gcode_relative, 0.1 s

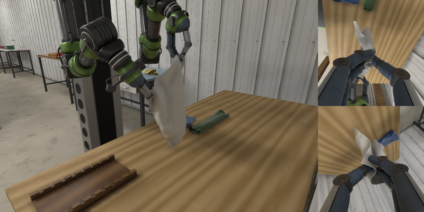R 523 -175 1093, -5 69 -72, -88 31 35, 0, tips 0 -2 145, 12 4 147, -12 4 147. L 519 -17 1201, 18 -7 -98, 98 13 17, 0, tips 0 4 145, 12 -3 146, -12 -6 148. Base. Camera 974 -609 1279, -65 68 -34, 73 69 -1

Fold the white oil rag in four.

T1 G91 G1 X-3.7 Y-3.1 Z4.1 A-2.8 B-1.4 C0.4 S0.0
T2 G91 G1 X-3.9 Y1.1 Z-3.3 A-0.4 B0.6 C-0.2 S0.3
